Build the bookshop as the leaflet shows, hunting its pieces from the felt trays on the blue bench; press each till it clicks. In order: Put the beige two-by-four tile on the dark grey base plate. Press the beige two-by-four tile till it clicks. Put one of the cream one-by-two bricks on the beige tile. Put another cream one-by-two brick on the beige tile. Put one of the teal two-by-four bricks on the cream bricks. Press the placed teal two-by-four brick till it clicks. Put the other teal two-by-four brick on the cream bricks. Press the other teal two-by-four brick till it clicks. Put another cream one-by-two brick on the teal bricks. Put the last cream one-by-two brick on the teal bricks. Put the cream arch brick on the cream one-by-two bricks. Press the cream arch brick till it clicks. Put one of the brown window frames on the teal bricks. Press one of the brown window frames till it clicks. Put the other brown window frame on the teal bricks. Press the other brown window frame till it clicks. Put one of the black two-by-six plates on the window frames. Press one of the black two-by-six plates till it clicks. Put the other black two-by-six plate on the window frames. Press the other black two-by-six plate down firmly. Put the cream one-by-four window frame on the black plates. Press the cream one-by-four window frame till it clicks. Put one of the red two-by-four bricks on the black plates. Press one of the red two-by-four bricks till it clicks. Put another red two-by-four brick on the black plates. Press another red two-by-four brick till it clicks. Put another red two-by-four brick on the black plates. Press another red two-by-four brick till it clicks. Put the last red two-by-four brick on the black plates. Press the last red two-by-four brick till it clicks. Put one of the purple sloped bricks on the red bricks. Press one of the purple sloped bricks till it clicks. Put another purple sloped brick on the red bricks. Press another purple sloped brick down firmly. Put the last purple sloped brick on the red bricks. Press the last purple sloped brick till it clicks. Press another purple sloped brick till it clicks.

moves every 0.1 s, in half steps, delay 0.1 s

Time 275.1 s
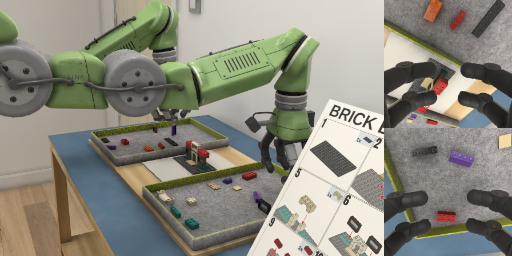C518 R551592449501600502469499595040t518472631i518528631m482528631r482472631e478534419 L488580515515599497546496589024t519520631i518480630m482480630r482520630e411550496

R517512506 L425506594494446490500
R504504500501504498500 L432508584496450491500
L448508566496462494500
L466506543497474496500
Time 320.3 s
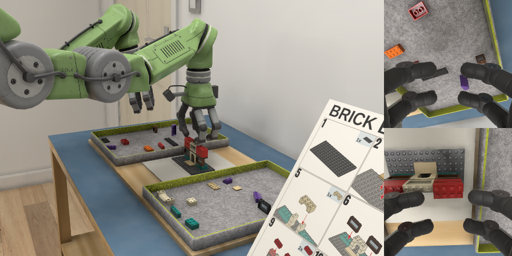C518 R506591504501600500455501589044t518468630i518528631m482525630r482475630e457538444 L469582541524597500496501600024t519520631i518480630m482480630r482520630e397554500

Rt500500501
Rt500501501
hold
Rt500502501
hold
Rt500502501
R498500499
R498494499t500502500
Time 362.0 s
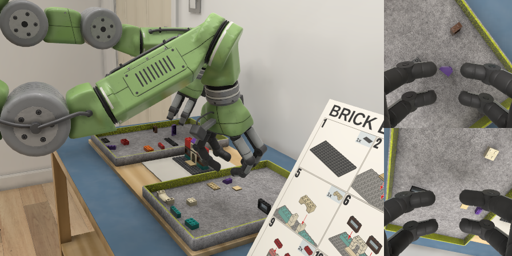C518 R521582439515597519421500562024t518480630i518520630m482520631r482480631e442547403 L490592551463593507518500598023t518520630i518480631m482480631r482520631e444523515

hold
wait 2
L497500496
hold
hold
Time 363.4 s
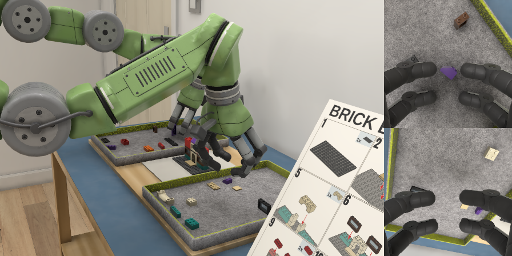C518 R521582439515597519421500562024t518480630i518520630m482520631r482480631e443547403 L491600550463593506516500599023t518520630i518480631m482480631r482520631e444525515

Lt500496500i500503500m500503500r500497500
Lt500494500i500505500m500505500r500495500
Li500505500m500505500
Li500505500m500505500r500495500
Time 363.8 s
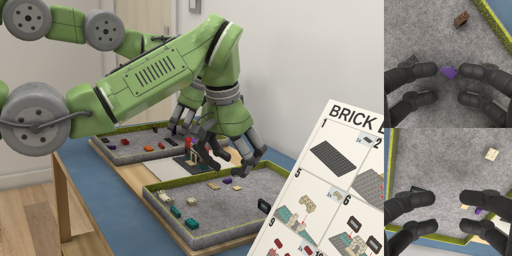C518 R521582439515597519421500562024t518480630i518520630m482520631r482480631e443547403 L491600550463593506516500599018t518517630i518482631m482482631r482518631e445524515

Lt500503500i500500499m500505500r500495500
Li500500499m500505500r500495500
Lt500502500m500505500r500495500
Lm500506500r500495500
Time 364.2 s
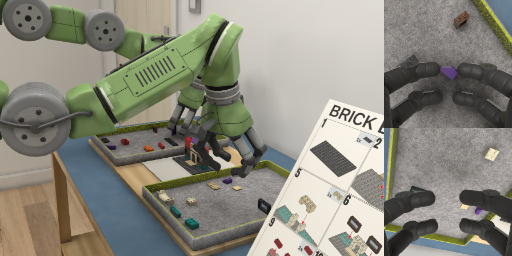C518 R521582439515597519421500562024t518480630i518520630m482520631r482480631e443547403 L491600550463593506516500599017t518517631i518484631m482487631r482513631e445524515

Lm500506500r500495500
Lm500506500r500495500
Lt500497499i500501500m500501499r500499499
Lt500495498i500505498m500504497r500496497
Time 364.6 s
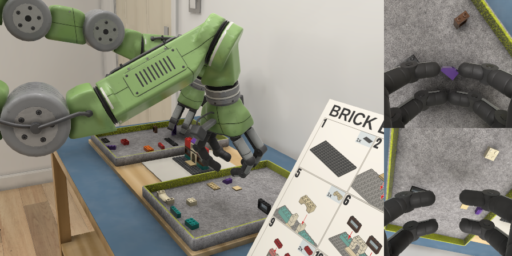C518 R521582439515597519421500562024t518480630i518520630m482520631r482480631e443547403 L491600550463593506516500599018t518518631i518484630m482493631r482508631e445524515

Lt500494500i500505500m500502499r500497500
Lt500498500i500501500m500502499r500498500
Lt500497499i500504498m500505498r500496498
Lt500495497i500508495m500508495r500493495
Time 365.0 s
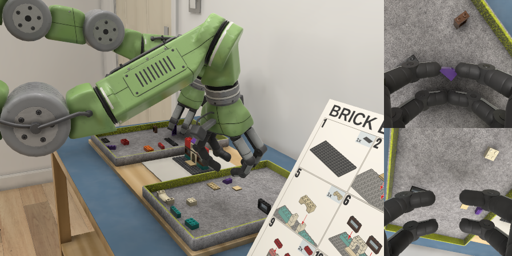C518 R521582439515597519421500562024t518480630i518520630m482520631r482480631e443547403 L491600550463593506516500599014t518515631i518485631m482493631r482507631e445524515

Lt500495497i500509495m500509495r500492495
L496492498t500494497i500509496m500510495r500491495
L496486498t500497499i500504499m500509495r500491496
L496476498t500500502i500497504m500501500r500498501
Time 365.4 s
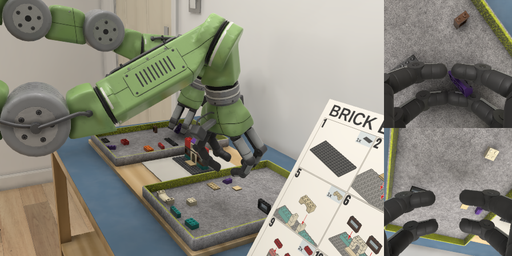C518 R521582439515597519421500562024t518480630i518520630m482520631r482480631e443547403 L491600550463593506516500599002t518510628i518492627m482495630r482506630e445524515

L495468497t500498503i500500504
L495464497t500497502i500501503r500498500
L494468499t500496501i500504501
L496480500t500500499i500501500
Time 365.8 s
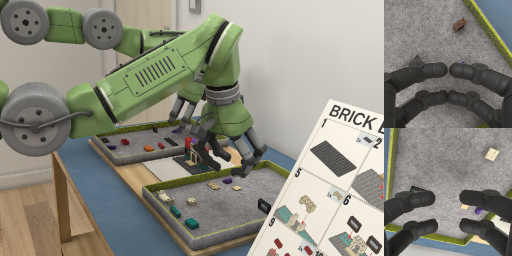C518 R521582439515597519421500562024t518480630i518520630m482520631r482480631e443547403 L491595550463593506516500599000t518508631i518492630m482494632r482506632e444523515

Lt500498498i500504497m500507496r500493496
Lt500498498i500503498m500506497r500494497
L497498501499500497500i500503498r500494497
L499498506498500486500t500505501i500496500m500498499r500502499
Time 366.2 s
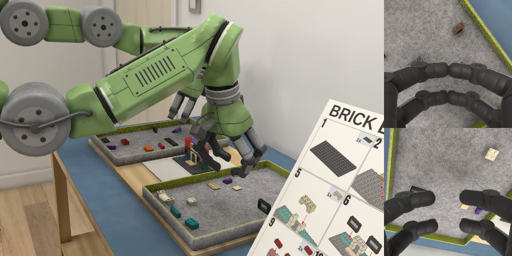C518 R521582439515597519421500562024t518480630i518520630m482520631r482480631e443547403 L491592550463593506516500599000t518507630i518494630m482494631r482506631e444522515

L501496516496500473500t500515501i500485501m500485500r500515500
L502496523495500461500t500521501i500479501m500477499r500523499
L502496526493500456500t500518501i500481501r500521500
L502498523493500461500r500513500
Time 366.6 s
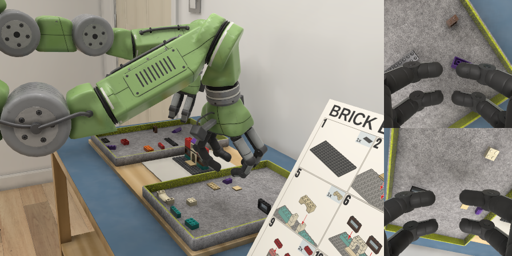C518 R521582439515597519421500562024t518480630i518520630m482520631r482480631e443547403 L492592553479598504516500599020t518519631i518483631m482483631r482516631e436529515

L502498519494500472500r500505500
L502498510497500485500
hold
L499498497t500499499
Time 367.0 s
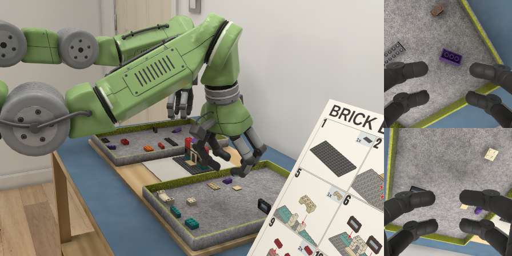C518 R521582439515597519421500562024t518480630i518520630m482520631r482480631e443547404 L493592557500600500516500599042t518530632i518471631m482471631r482529631e428536517

hold
L496498498500502500500t500499499i500501500m500501500r500499500
L496500498501512498500t500499500
L496502500499524497500
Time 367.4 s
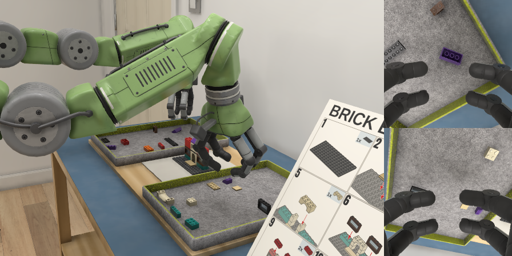C518 R521582439515597519421500562024t518480630i518520630m482520631r482480631e443547403 L493592557500600500517500599042t518529631i518471631m482471631r482529631e427536516

L496508500498538495500
L496512500498544495500
L496516500498538495500
L496514500498526495500
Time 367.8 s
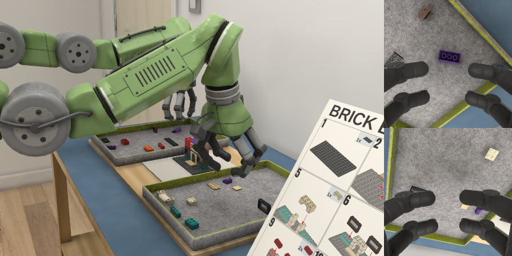C518 R521582439515597519421500562024t518480630i518520630m482520631r482480631e443547404 L493594557503600498539500592040t518528631i518472631m482472631r482528631e426538517

L496508498499514497500
hold
hold
hold
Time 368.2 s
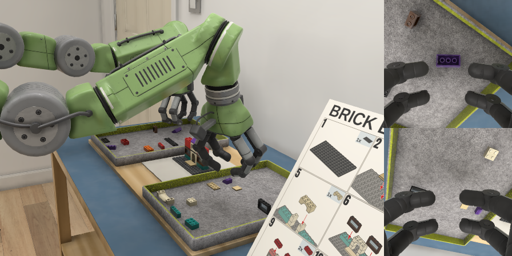C518 R521582439515597519421500562024t518480630i518520630m482520631r482480631e443547404 L493596557504600497551500586040t518528631i518472631m482472631r482528631e425540517

L498516499
L498532499
L498538499
L498528499
